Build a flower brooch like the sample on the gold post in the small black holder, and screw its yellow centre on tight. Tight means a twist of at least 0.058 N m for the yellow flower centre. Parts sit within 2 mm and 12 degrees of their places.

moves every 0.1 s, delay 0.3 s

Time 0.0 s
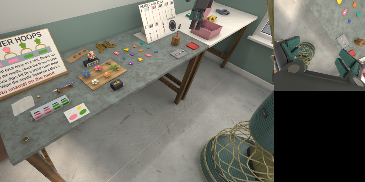C546 R581588460499600499522501598112e693547502

hold
R500500500 B500500503
B500500510
B500500520
R499500498 B500500530
B500500539
R500500498 B500500548
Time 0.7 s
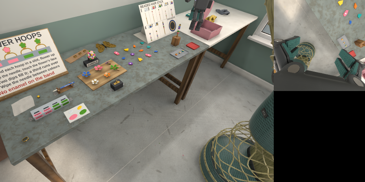C546 R580588457499600499520501598112e691547502

R500500498 B500500555
B500500562
B500500568
R500500498 B500500572
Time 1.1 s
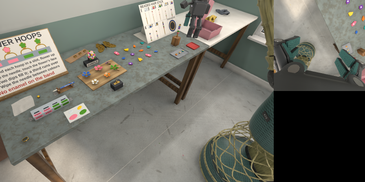C546 R569588435500600499507501600112e675547495

B500500575
B500500578
B500500579
B500500579
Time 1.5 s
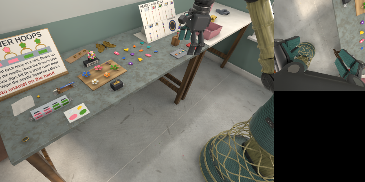C546 R559588396500600499486501599112e651547479

B500500577
B500500573
B500500568
B500500563
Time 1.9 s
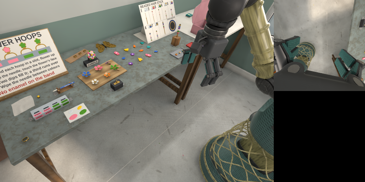C546 R558588351500600499462501593112e627547453

B500500557
R500499501 B500500551
B500500541
B500500532
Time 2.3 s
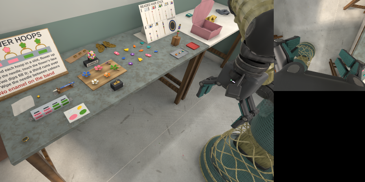C546 R566588314500600499444501583112e612547427

R500500501 B500500523
R500500501 B500500513
R500500502 B501500503
R500499502 B506500495
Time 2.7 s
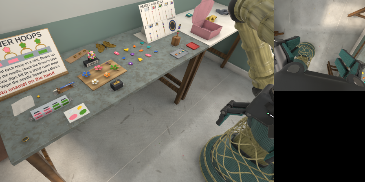C546 R573588294500600499434501575112e605547410

B513500488
B520500481
B528499475
R500500501 B535499468
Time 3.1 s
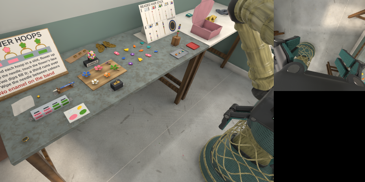C546 R573588292500600499434501575112e604547407

B541499463
R499501500 B547498458
B552498453
B558497449
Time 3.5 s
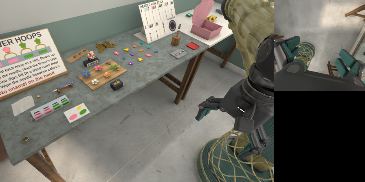C546 R556588298500600499441501580112e598547410

B562497445
B565497443
B568496440
R500500501 B569496439
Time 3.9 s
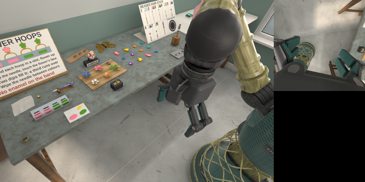C546 R528588313500600499454501589112e587547416

B570496439
B569496439
B570496439
B567496441
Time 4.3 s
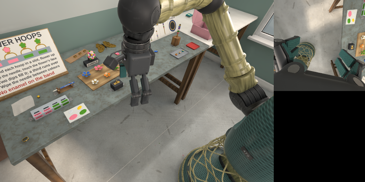C546 R497588336500600499471501596112e575547426

B565496443
R501499500 B562496447
B557497450
B552497455
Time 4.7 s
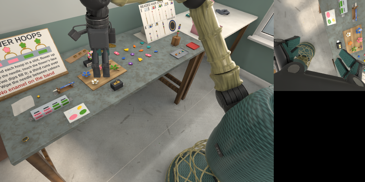C546 R471589364500600499490501599112e564547438

B547498459
B542498464
B535498469
R501499499 B527499477
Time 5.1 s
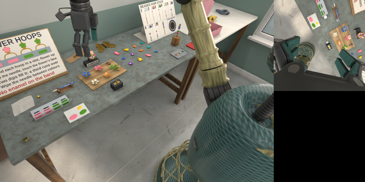C546 R455589388500600499503501600112e557547450

B520499484
R500499496 B513499489
B506499495
hold
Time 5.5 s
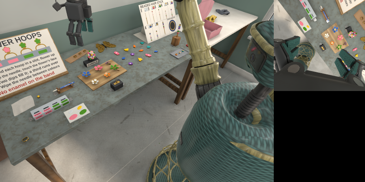C546 R446588407500600499514501599112e553547458

hold
hold
hold
hold
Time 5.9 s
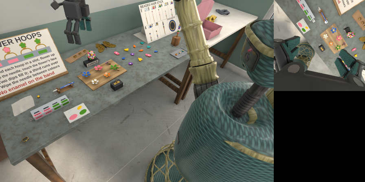C546 R444588408500600499515501599112e551547459

hold
hold
hold
R505508508500503500500 B500500500
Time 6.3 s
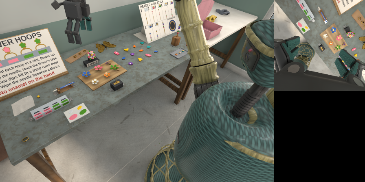C546 R444588409500600499515501599112e552547459

R510518517500506500500
R515527526500508500500
R519533532500510500500e522513528
R521535534500512500500e524516531
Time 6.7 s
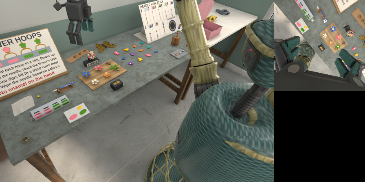C546 R446591411500600499518501598112e553548460

R521535535500512500500e524516528
R520536534500511500500e523517526
R519535533501511500500e522518525
R520535534501511500500e522519525
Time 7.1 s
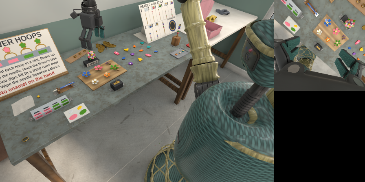C546 R453604423499600499532501595112e563553472

R520535534500511499500e523520524
R520535533500512499500e522524525
R520535533501512500500e519540533
R519534533501511500500e516554539
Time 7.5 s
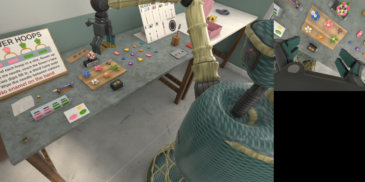C546 R463622440499600499549501587112e574561483

R518533532500510499500e515555535
R514525524500508499500e512544525
R509515513501505500500e508526514
R504506505
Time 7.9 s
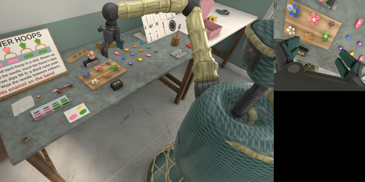C546 R472638455500600500564501577112e583579498

hold
R500499498
hold
hold
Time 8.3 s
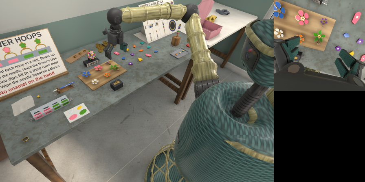C546 R475644461500600500569500572112e587592505

hold
hold
R500499499
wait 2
R498509500500504500491
R495521502500508500475
R492531504500510500500
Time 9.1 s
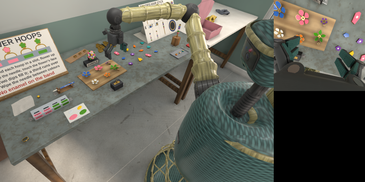C546 R475644461500600500569500573112e587591505

R491535505500512500485e492508502
R493530503500510500500e493508502
R495521502500507501500e495505501
R498509500e498502501
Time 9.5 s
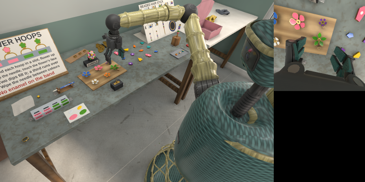C546 R473654462500600500577500563084e585592505

Re500502501
R500499500500500500500
hold
R500501499
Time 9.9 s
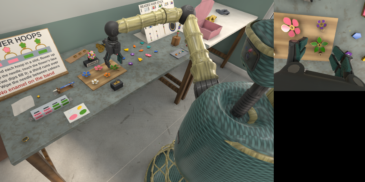C546 R471662463500600500583500556079e583594506

R500508499
R500515500
R500517500
R500513500
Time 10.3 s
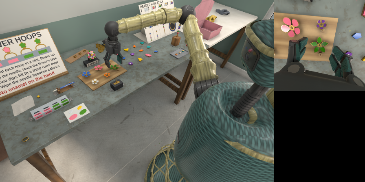C546 R471663463500600500583500556079e583595506

R500506500
hold
hold
R500499499500500500472
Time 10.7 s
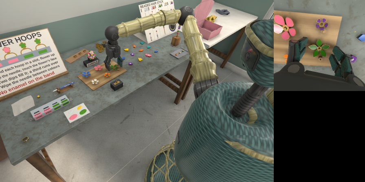C546 R471669463500600500583500556079e582596506

hold
hold
hold
hold
hold
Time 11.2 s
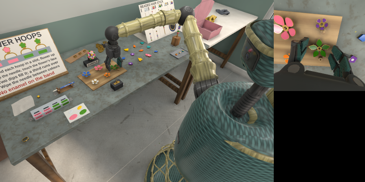C546 R471669463500600500583500556073e582596506

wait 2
R500489499
R501477498e502495498
R502472491501501500500e501492497
R503474483501502500500
R506482469500505500500
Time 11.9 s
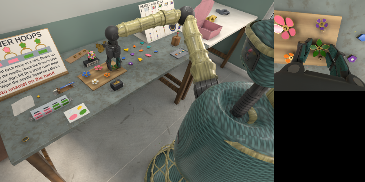C546 R471668463500600500583500556054e582595506

R509491457500507500500
R510495453500507500500e489481488
R509497455500506500500e489484489
R508498465499505500500e490487491
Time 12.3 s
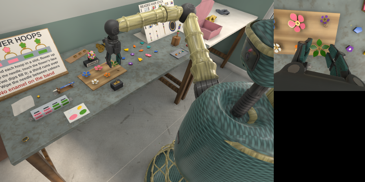C546 R472657456500600500585500553054e582590504

R505499476499504499500e493490494
R502500488
hold
hold
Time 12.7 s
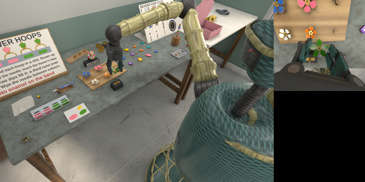C546 R476655437500600501590500544054e577582499

hold
R503500487
R506500475
R507500469
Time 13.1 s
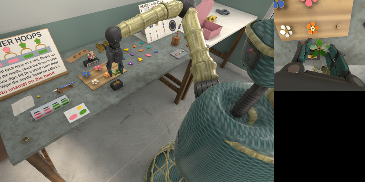C546 R476655434500600500590499543054e576581498

R506501471e490490491
R504504482
R501507493
R501509497
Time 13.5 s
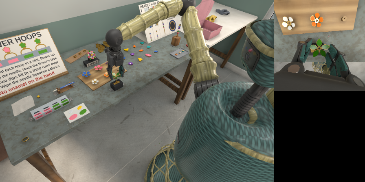C546 R478656425500600501590499543054e573576494

R501509499
R500505500
hold
hold
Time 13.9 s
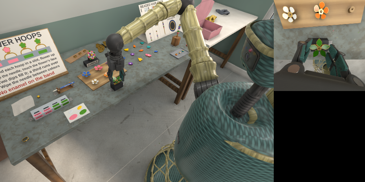C546 R479658420500600501590499543054e570575493

R500503499500500501500
R500505500500500501512
R500504500
hold
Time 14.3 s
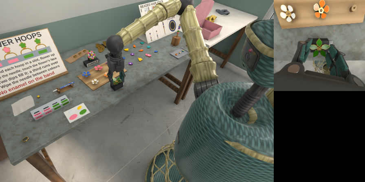C546 R479660420501600500590499543054e570576493

hold
R500497500
R498488502
R495480505e504499500
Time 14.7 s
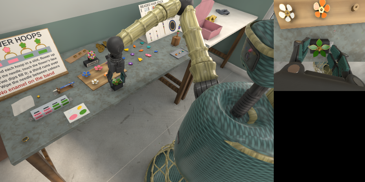C546 R479662420500600500590500543066e570576493

R484486516500501500500e499503502
R472497529500502500500e494506502
R466505535500502499500e490508502
R466507536500502500500e488508501
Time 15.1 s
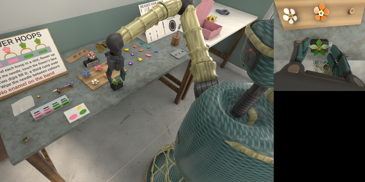C546 R478657421500600500590500543066e571575493

R466508536500502501500e487507500
R465508536501503501500e485507499
R465509535e483507498
R468508533501502500500e484506498
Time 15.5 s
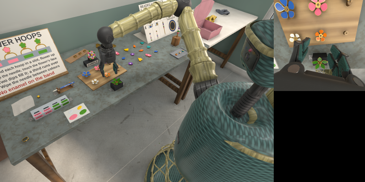C546 R465657436500600499592500540066e567579494

R476505525
R484503516501501501500
R492502508
hold
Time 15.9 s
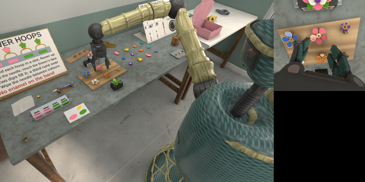C546 R452661450501600500593500537066e560582494

R500499499
hold
R500500499
R500504500
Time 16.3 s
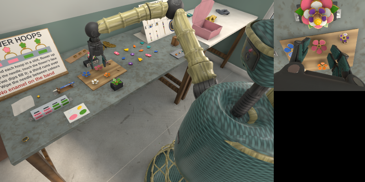C546 R446662457500600500593500536066e558582493

R500508500
R500509500
R501508499
R501505499
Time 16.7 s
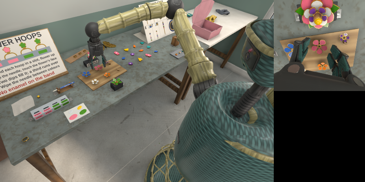C546 R446663457500600501593500536066e558582493

hold
hold
R500499500499500500483
hold
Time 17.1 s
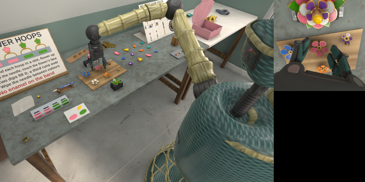C546 R446666457500600501593500536066e557583493

hold
hold
hold
R500500499501501500497
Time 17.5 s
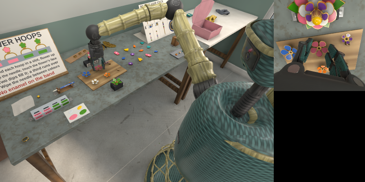C546 R446666457500600500593500536051e557583494

hold
R500500499500500500500
hold
R501494499e502501501
R501483499e504498500
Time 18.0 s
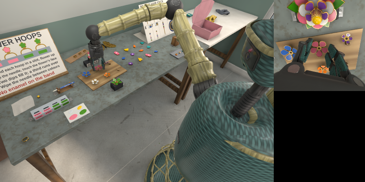C546 R446666457500600500594500535051e557583493

R506476493500499500500e508493499
R516477482500498500500e512491500
R525484473500498500500e514493501
R531491467500497500500e515494502
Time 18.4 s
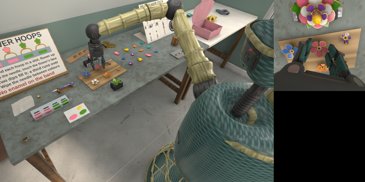C546 R446663457500600500594500535051e558583493

R533496464500497500500e514495502
R534497463500497500500e513495501
R529498468500497499500e510496501
R522498477500498499500
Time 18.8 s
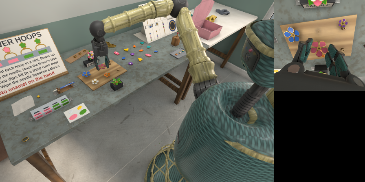C546 R456656446499600500592500539051e564580494

R513499487
R505500494
hold
hold
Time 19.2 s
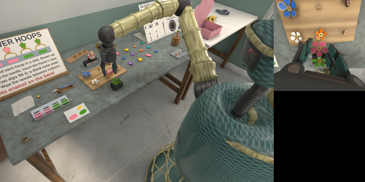C546 R467655433499600501591500542051e569577494

hold
hold
hold
R500500500
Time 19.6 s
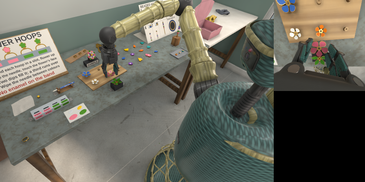C546 R469655431500600500591500542051e569577494

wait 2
R509500491500499500500
R518500481
R522500477e505497500
R521501478
R513505486
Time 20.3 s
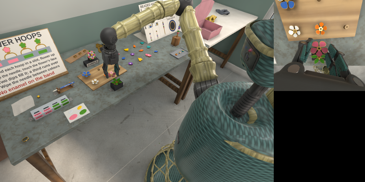C546 R472656428500600500590500543051e570577494

R506507493
R502508498
R500508500
R500505500
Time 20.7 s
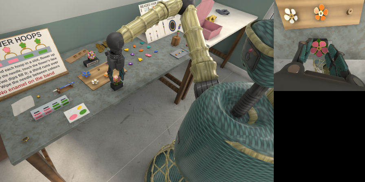C546 R479657420499600501590500543051e571575493

R500502499
hold
hold
R500500500500500500512
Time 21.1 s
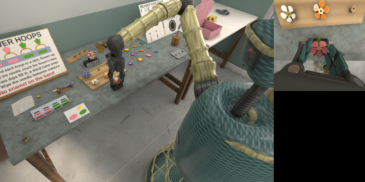C546 R479660420500600500590500543051e571576493

hold
hold
hold
R499498499
R498489499
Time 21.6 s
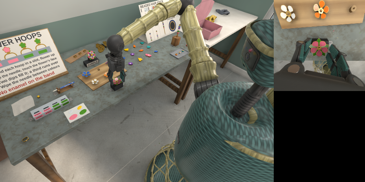C546 R479660420500600500590500543063e571576493

R494482500e500497498
R480488501500501500497e488496494
R465500502500503500495e475494488
R457509502500503500500e468495484
